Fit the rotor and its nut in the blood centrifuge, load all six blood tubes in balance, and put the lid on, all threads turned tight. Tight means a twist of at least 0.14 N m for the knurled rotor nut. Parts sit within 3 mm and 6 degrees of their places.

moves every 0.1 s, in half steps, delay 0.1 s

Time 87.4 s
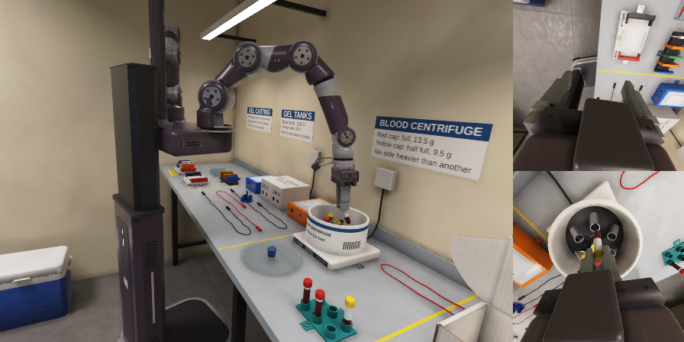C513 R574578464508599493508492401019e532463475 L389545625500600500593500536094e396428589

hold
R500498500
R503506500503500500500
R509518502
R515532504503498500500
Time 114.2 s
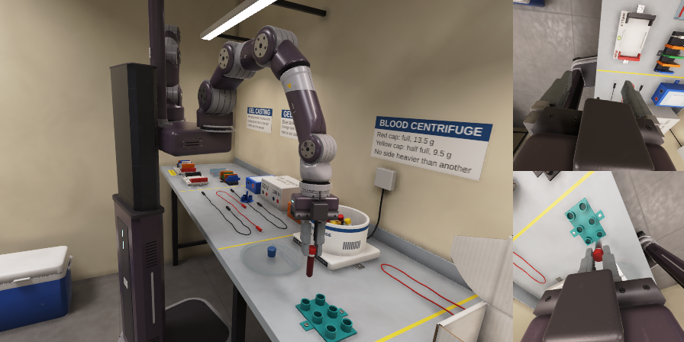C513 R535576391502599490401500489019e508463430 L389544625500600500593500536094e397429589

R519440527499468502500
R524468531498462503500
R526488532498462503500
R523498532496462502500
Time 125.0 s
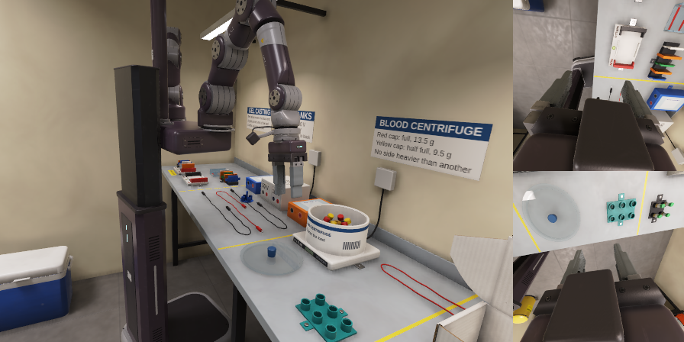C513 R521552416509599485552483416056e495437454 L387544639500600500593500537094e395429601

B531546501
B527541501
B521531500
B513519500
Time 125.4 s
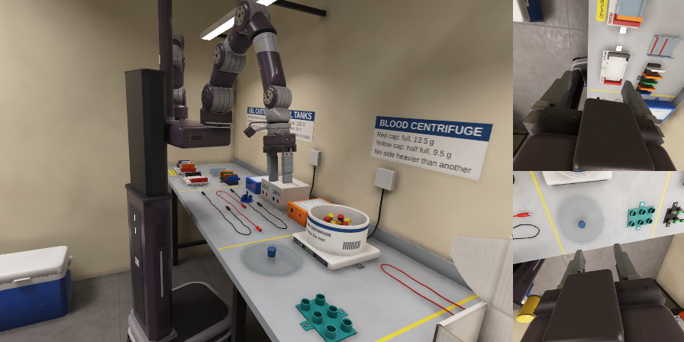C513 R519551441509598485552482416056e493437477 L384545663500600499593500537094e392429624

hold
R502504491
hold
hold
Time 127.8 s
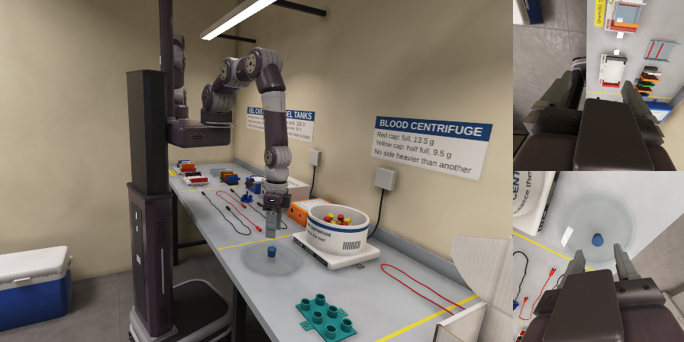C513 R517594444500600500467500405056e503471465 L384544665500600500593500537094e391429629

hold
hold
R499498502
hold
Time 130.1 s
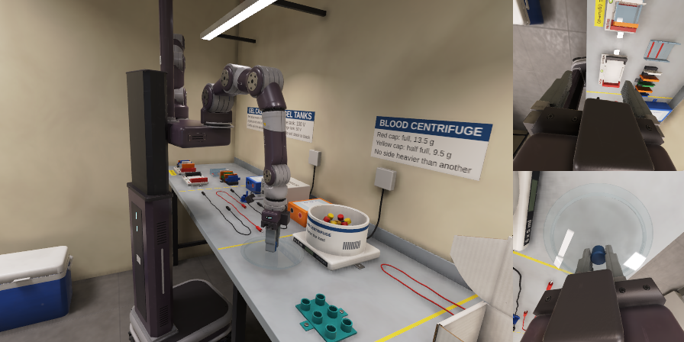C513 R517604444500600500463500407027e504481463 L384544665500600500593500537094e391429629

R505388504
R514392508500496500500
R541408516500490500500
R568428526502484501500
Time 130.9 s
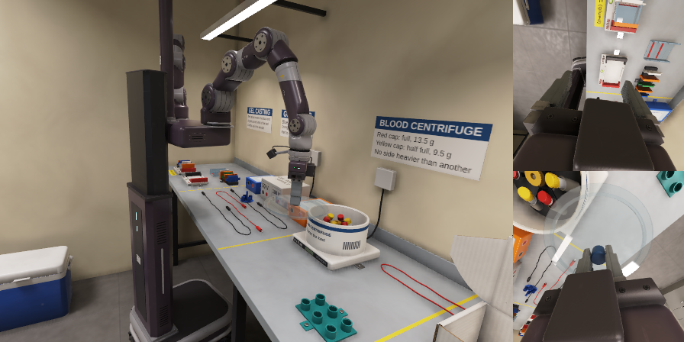C513 R536570452499600500478499402027e509455479 L384544665500600500593500537094e391429629

R600480540501474498500
R603480540498474499500
R598490539498476499500
R591504536500478497500
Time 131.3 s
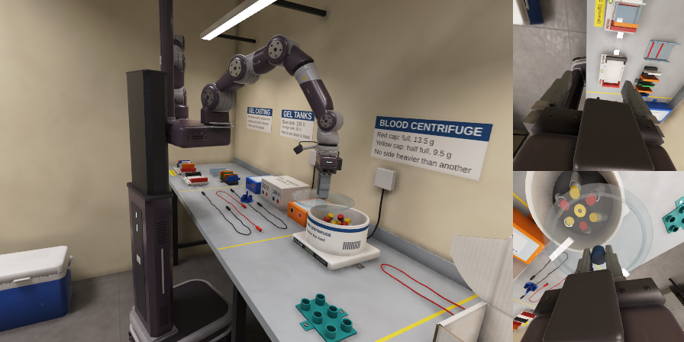C513 R558566460499600499497499400027e519458487 L384544665500600500593500537094e391429629

R559530525501486498500
R527548511
R508534503500498497500
hold
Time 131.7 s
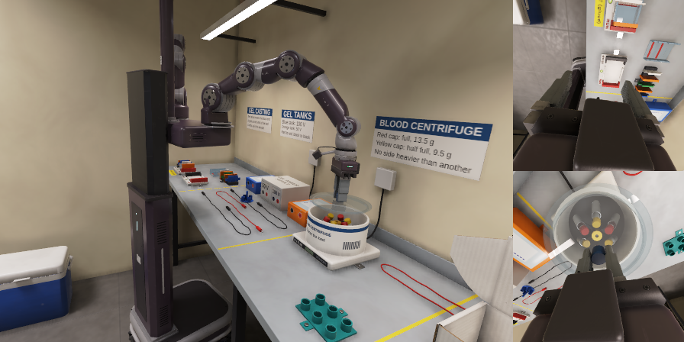C513 R571572465499600499507499400027e526468490 L384544666500600500593500537094e391429629

hold
hold
R497498500
hold
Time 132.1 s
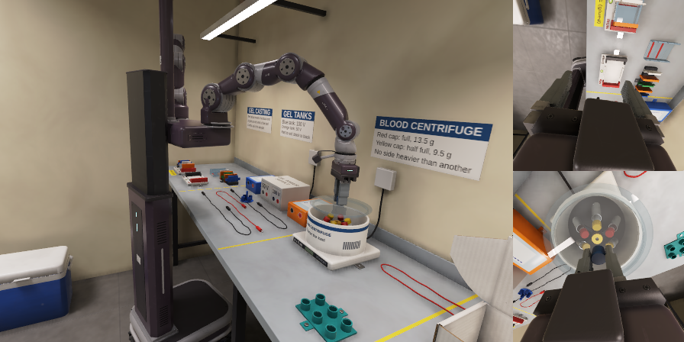C513 R572573465501600499508499400027e527469490 L384544665500600500593500537094e391429629

hold
hold
hold
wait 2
R497496500
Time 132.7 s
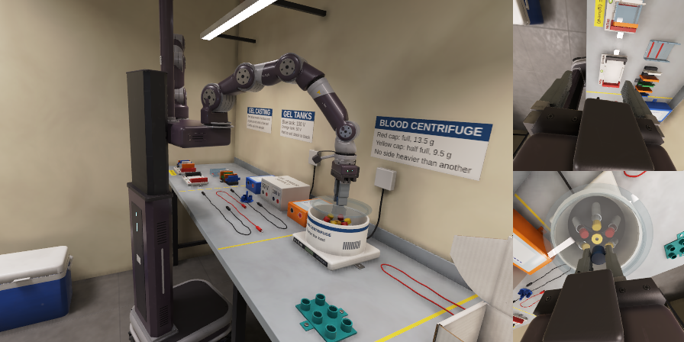C513 R571573465500600499508499400027e527469490 L384544666500600500593500537094e391429629

hold
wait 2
R495510504502500501500
R494524505
R494528505502500501500
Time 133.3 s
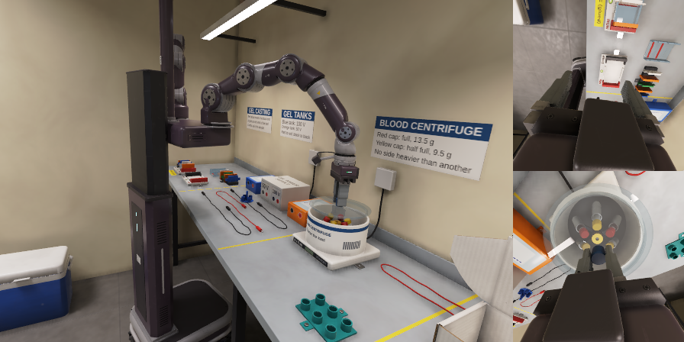C513 R571575465500600500508500400027e527470490 L384544666500600500593500537094e391429629

R498520503
R499518502
R499514502
R497508500
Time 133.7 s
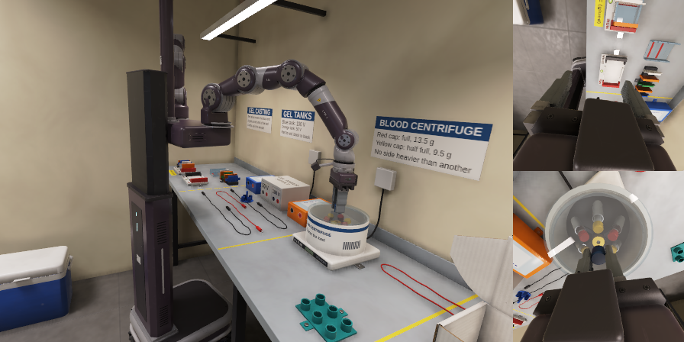C513 R571580466499600500508500400027e528474489 L384544665500600500593500537094e391429629

hold
hold
hold
R497502500500500500528
hold
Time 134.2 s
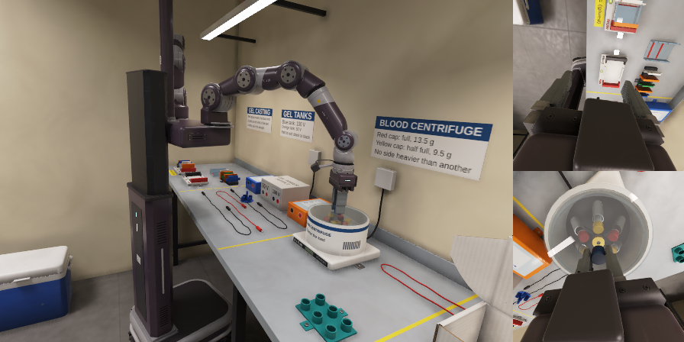C513 R571581466499600500508500400027e528475489 L384545666500600500593500537094e391429629

hold
hold
R496484502
R491462506
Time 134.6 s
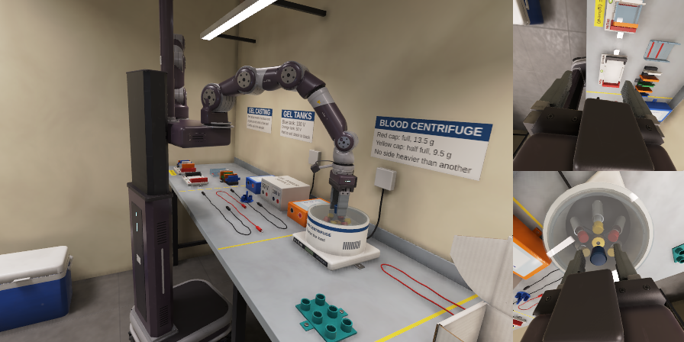C513 R571581465499600500508500400055e528475489 L384544665500600500593500537094e391429629

R486440509
R483424510
R482414511
R479414512
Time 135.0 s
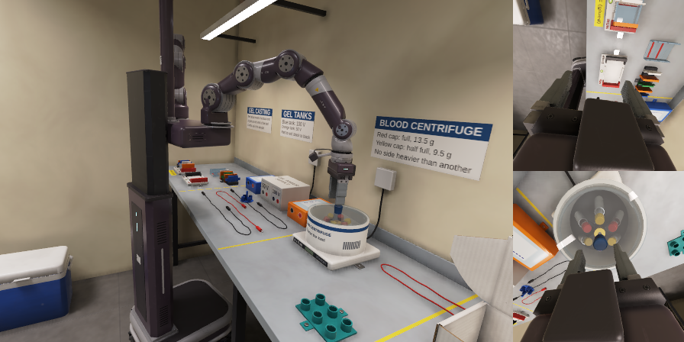C513 R569572467500600500508500400055e525464491 L384544665500600500593500537094e391429629

R482422511
R484434508
R491456506
R496480502
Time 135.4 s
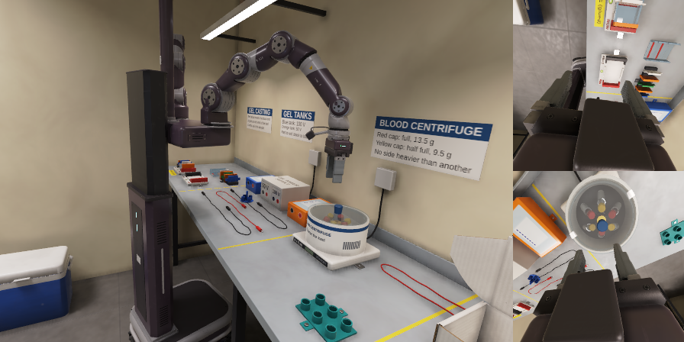C513 R564554469500600500508500400055e519451494 L384544666500600500593500537094e391429629

hold
hold
hold
hold
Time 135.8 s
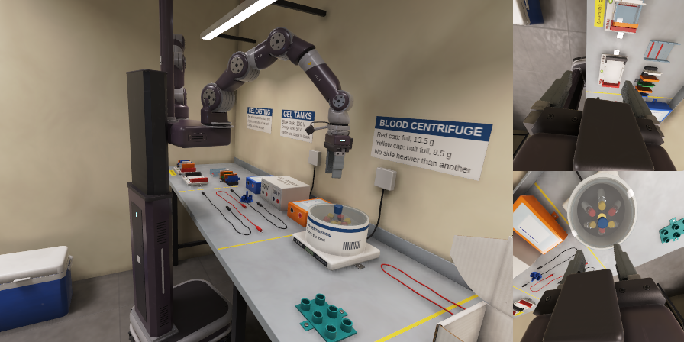C513 R564551469499600500508500400055e518450495 L384544666500600500593500537094e391429629

hold
hold
hold
hold
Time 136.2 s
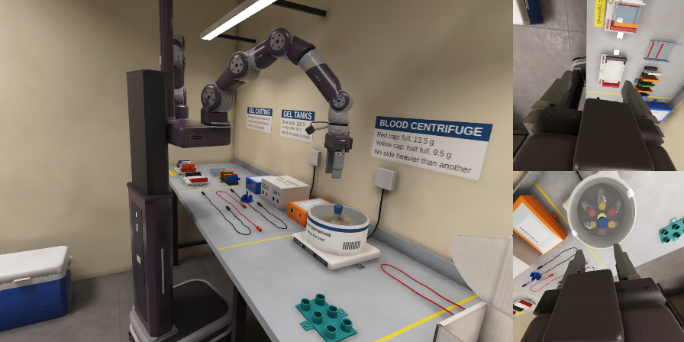C513 R564551469499600500508500400055e518450495 L384544666500600500593500537094e391429629

hold
hold
hold
hold
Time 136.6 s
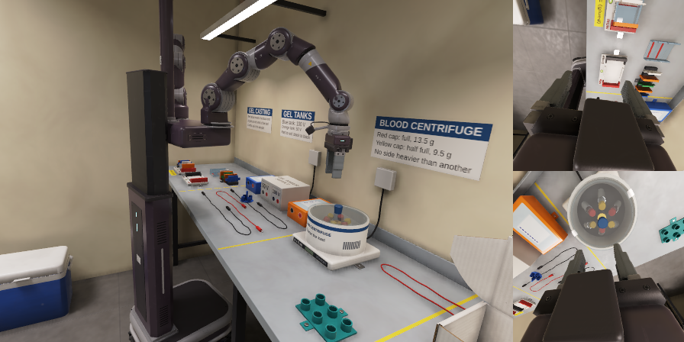C513 R564551469499600500508500400055e518450495 L384544666500600500593500537094e391429629

done
